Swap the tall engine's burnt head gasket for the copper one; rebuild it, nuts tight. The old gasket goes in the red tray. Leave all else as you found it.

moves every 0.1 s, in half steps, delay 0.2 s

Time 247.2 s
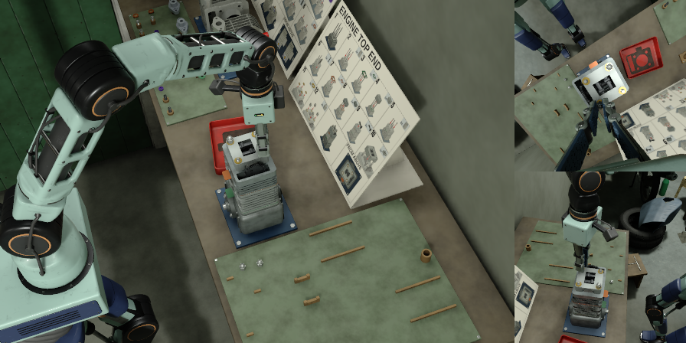C553 R485802489500600500495500600012e430691434

R500500500500550500500
R500500500500600500500
R500500500500618500500
R500500500500620500500
R500500500500620500500
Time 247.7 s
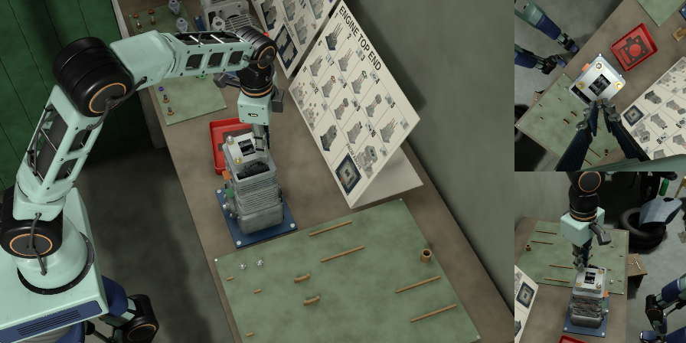C553 R485802489500600500541500591012e427690437

R500500502500620500500
R500500502500620500500
R500500502500620498500
R500500502500620498500
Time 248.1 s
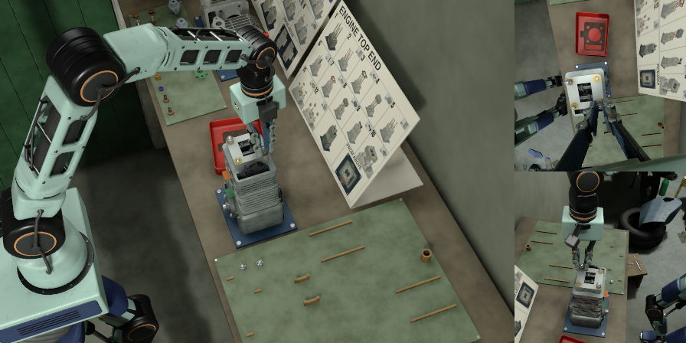C553 R485802489500600500597500525012e424689442

R500500502502622500500
R500500502502618500500
R500500502500622500500
R500500502500620500500
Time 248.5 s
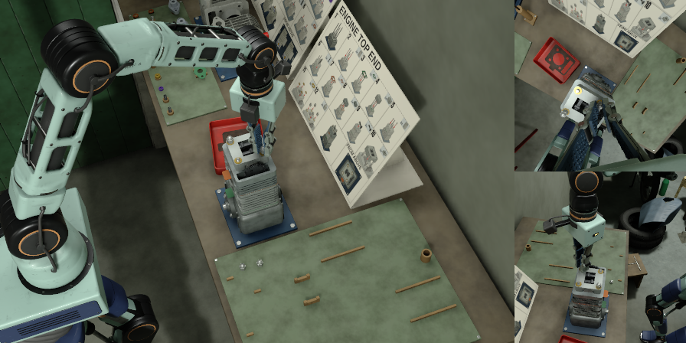C553 R485802489500600500580500440012e422689446

R500500502500620500500
R498500502500620500500
R498500502500620498500
R498500502500620500500
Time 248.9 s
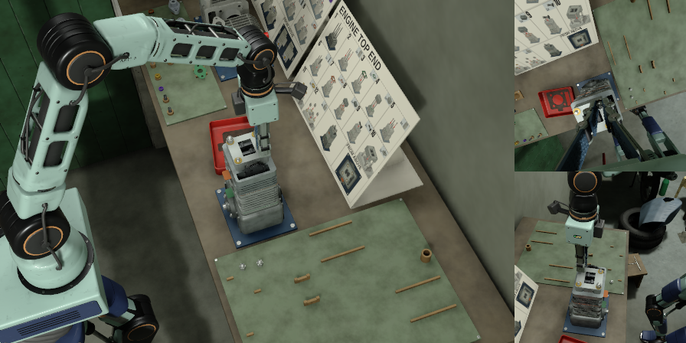C553 R485802489499600500502500400012e419689450

R498500502500618500500
R498500502500618500500
R498500502502622500500
R498500502500622500500
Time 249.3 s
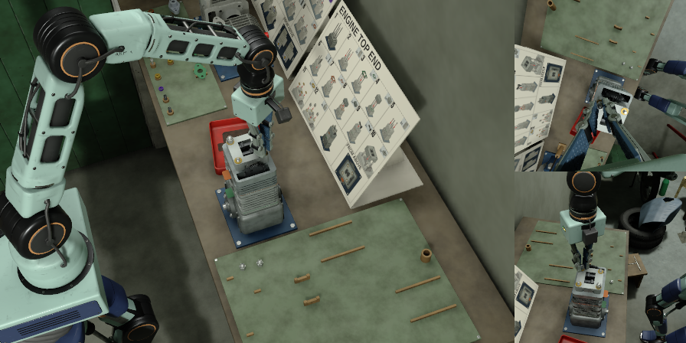C553 R485802489500600500424500435012e417689454

R498500502500616500500
R498500502500604500500
R498500502500580500510
R498500502500548500509
